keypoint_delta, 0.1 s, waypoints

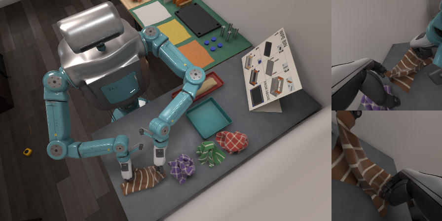R -229 1007 119, 1 100 -3, 1 -3 -100, 0, tips 16 45 122, 20 57 124, 4 54 123. L -72 905 171, 0 100 5, -3 -5 100, 70, tips 15 -4 125, 21 -90 126, 4 -89 125. Base. Camera 1781, -4 90 44, 100 5 0

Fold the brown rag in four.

R501485494498500507498500498t502517492i500486495m500497499 L502502501491504485509497495t500501500i500500500m500499500 B500500500
